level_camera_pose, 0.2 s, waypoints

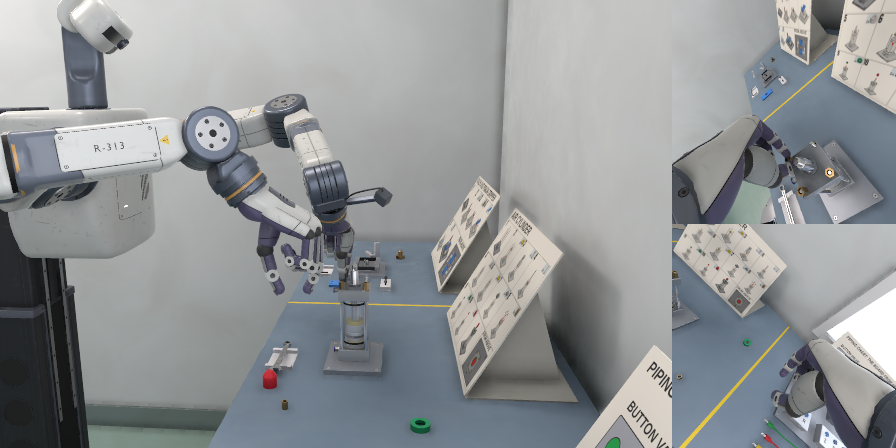R -59 244 784, 0 100 0, 100 0 9, 12, tips 15 28 124, 16 66 126, 7 44 74, -10 40 66, -22 39 60. L 11 342 1172, 0 100 0, -16 0 -99, 0, tips 15 -36 124, 16 -56 125, 7 -43 70, -10 -40 62, -21 -40 55. Base. Camera 517, 0 20 98, 100 1 0
R485561446500600500600500509012t500500500i500500500m500500500r500500500l500500500 L503586543500600500484500401000t500500500i500500500m500500500r500500500l500500500 B500500500

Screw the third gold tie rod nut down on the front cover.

R485561446500600500600500509011m500499500 L503585543500600500440500420000t501489497i502511496m500500497r500500497l500500498
